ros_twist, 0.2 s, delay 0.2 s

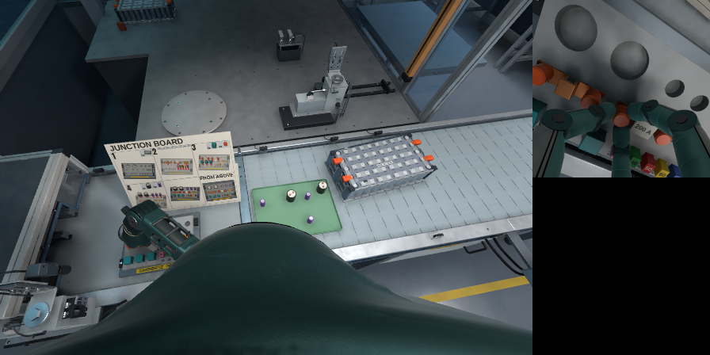R 323 376 55, 0 0 -100, 10 -100 0, 14, tips 0 -16 152, 13 8 152, -12 7 152. Base. Camera 96 -4 855, 50 -4 -87, -8 -100 0

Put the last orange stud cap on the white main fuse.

twist: {linear: {x: 0.000, y: -0.003, z: 0.025}, angular: {x: 0.00, y: 0.00, z: 0.00}}
gripper: {position: 0.022}
thumb: {thumb_x: 0.000, thumb_y: -0.014, thumb_z: 0.000}
index: {index_x: 0.008, index_y: 0.007, index_z: 0.000}
middle: {middle_x: -0.011, middle_y: 0.008, middle_z: 0.001}
cmd_vel: {linear: {x: 0.000, y: 0.000}, angular: {z: 0.00}}
